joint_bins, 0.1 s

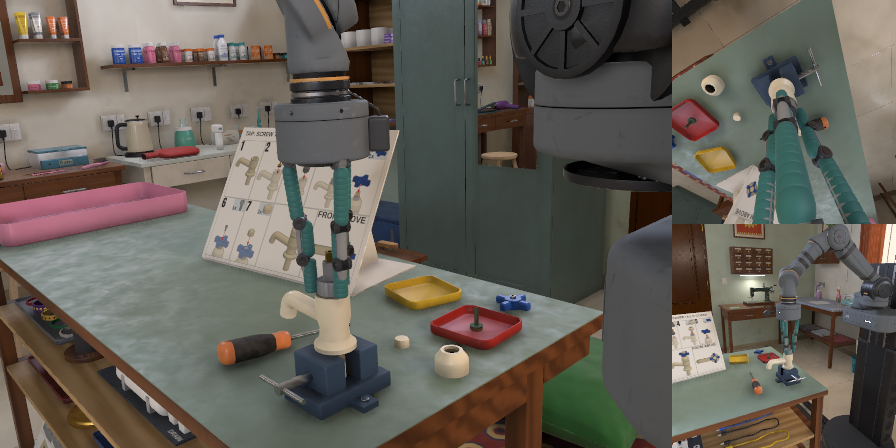R joints -54 69 40 98 -13 49 136, 530 24 141, 0 1 -100, -27 96 1, 30. Torso joints 810. Base. Camera 24 435 365, 75 -62 -24, -65 -76 -6

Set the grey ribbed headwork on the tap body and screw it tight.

128 128 128 128 128 128 128 43 128 128 128 128
